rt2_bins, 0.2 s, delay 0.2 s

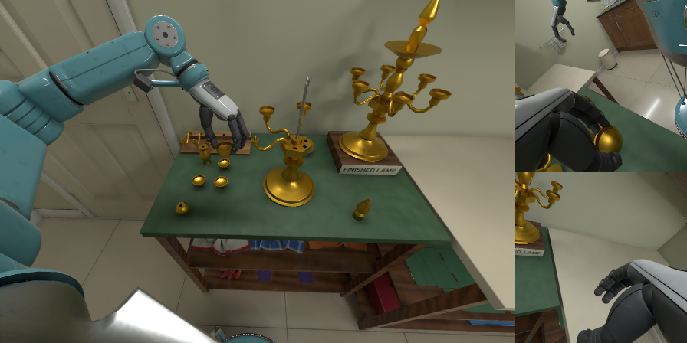R 455 -332 295, 5 12 -99, 91 -41 0, 52, tips 15 13 124, 24 80 125, 6 80 125. L 458 254 210, -10 -6 -99, -8 100 -5, 36, tips 15 -21 124, 24 -72 125, 7 -72 125. Base. Camera 172 34 489, 63 30 -72, 43 -90 0

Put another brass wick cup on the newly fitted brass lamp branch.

0 128 128 128 128 128 128 116 128 128 128 128 128 128 128 128 128 145 124 139 127 128 158 199 128 128 128 128 128 128 128 128 128 128 128 128
